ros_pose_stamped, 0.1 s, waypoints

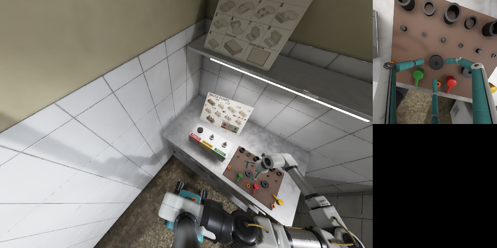R 395 -401 77, 0 0 -100, -56 -83 0, 68, tips 0 -40 200, 35 20 200, -35 20 200. Base. Camera 46 9 1094, 51 17 -84, 31 -95 -1
pose: {position: {x: 0.3954, y: -0.4015, z: 0.0774}, orientation: {x: -0.956, y: 0.292, z: 0.002, w: 0.000}}
gripper: {position: 0.0681}
thumb: {thumb_x: 0.0000, thumb_y: -0.0405, thumb_z: 0.1998}
index: {index_x: 0.0350, index_y: 0.0198, index_z: 0.1996}
middle: {middle_x: -0.0352, middle_y: 0.0203, middle_z: 0.1999}
base: {forward: 0.0000, left: 0.0000, turn_left: 0.000}

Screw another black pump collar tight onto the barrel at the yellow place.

pose: {position: {x: 0.3947, y: -0.4035, z: 0.0650}, orientation: {x: -0.963, y: 0.268, z: 0.001, w: -0.002}}
gripper: {position: 0.0675}
thumb: {thumb_x: 0.0000, thumb_y: -0.0399, thumb_z: 0.1998}
index: {index_x: 0.0353, index_y: 0.0201, index_z: 0.1990}
middle: {middle_x: -0.0353, middle_y: 0.0202, middle_z: 0.1999}
base: {forward: 0.0000, left: 0.0005, turn_left: 0.000}
